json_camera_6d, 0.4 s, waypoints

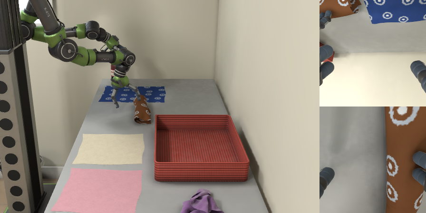R -165 -26 2060, 31 87 39, 94 -34 2, 100, tips 0 -59 145, 12 58 146, -12 59 146. L -178 -258 2156, 68 73 7, 28 -35 89, 99, tips 0 58 146, 12 -57 147, -12 -58 146. Base. Camera 1587, 0 -93 -37
{"right": {"position": [-0.165, -0.026, 2.060], "rotation": [-0.153, -0.364, 0.919, 0.939, -0.343, 0.020], "gripper": 0.100, "thumb": [0.000, -0.059, 0.145], "index": [0.012, 0.058, 0.146], "middle": [-0.012, 0.059, 0.146]}, "left": {"position": [-0.178, -0.258, 2.156], "rotation": [-0.680, 0.582, 0.445, 0.284, -0.351, 0.892], "gripper": 0.099, "thumb": [0.000, 0.058, 0.146], "index": [0.012, -0.057, 0.147], "middle": [-0.012, -0.058, 0.146]}, "base": [0.000, 0.000, 0.000]}

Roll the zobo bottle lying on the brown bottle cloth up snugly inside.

{"right": {"position": [-0.136, -0.029, 2.064], "rotation": [-0.154, -0.364, 0.919, 0.941, -0.339, 0.023], "gripper": 0.099, "thumb": [0.000, -0.058, 0.145], "index": [0.012, 0.058, 0.146], "middle": [-0.012, 0.056, 0.147]}, "left": {"position": [-0.178, -0.258, 2.156], "rotation": [-0.680, 0.582, 0.445, 0.284, -0.351, 0.892], "gripper": 0.100, "thumb": [0.000, 0.059, 0.146], "index": [0.012, -0.057, 0.147], "middle": [-0.012, -0.058, 0.146]}, "base": [0.000, 0.000, 0.000]}
